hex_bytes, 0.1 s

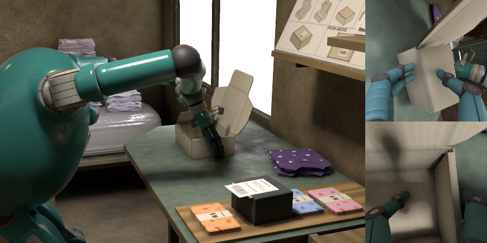R 111 548 1578, 37 93 -1, 25 -10 -96, 67, tips 0 -42 145, 12 42 147, -12 42 147. L 68 482 1751, 41 51 -75, -11 -79 -60, 42, tips 0 29 144, 12 -29 145, -12 -29 146. Base. Camera 571, 0 27 96, 100 0 0

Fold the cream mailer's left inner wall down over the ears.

800800800800800800762800800800800800800800800800803804828939801804C438007F27FE8008127FF8008127FF800800800
